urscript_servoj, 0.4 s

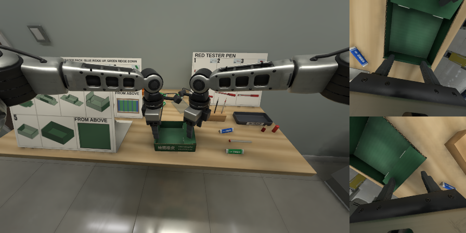R joints 103 24 -110 92 102 -76 12, 460 -82 62, 0 0 -100, 79 -61 0, 69. L joints 101 22 -108 90 101 -76 -27, 465 72 61, 0 0 -100, -100 2 0, 70. Torso joints 380. Base. Head 0 40. Camera 123 0 413, 77 0 -64, 0 -100 0
servoj([1.7936, 0.4169, -1.9179, 1.6039, 1.7775, -1.3188, 0.2122]) # right
rq_move(95) # right
servoj([1.7684, 0.3884, -1.8903, 1.5671, 1.7620, -1.3295, -0.4671]) # left
rq_move(94) # left
set_torso([0.380])
set_base([0.000, 0.000, 0.0000])
set_head([-0.0003, 0.6984])

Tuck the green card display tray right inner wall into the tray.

servoj([1.7466, 0.3926, -1.9183, 1.5717, 1.7453, -1.2996, 0.0940]) # right
rq_move(94) # right
servoj([1.7519, 0.3868, -1.9031, 1.5668, 1.7468, -1.3111, -0.4627]) # left
rq_move(93) # left
set_torso([0.379])
set_base([0.000, 0.000, 0.0001])
